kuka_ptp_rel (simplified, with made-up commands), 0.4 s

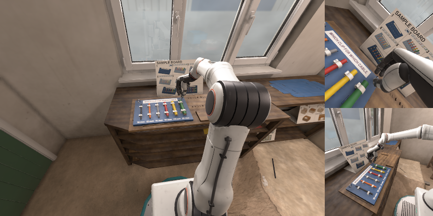R joints 15 16 90 12 52 -58, 705 -86 90, 0 -1 -100, 96 27 -1, 17, tips 20 47 176, 30 85 178, 6 86 177, -14 57 94, -30 56 85. Torso joints 284. Base. Head -7 42. Camera 25 146 578, 74 -9 -67, -12 -99 0

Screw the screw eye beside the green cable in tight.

PTP_REL {A1 3.69, A2 8.43, A3 -11.82, A4 2.11, A5 22.62, A6 -35.20}
GRIP(16.6)
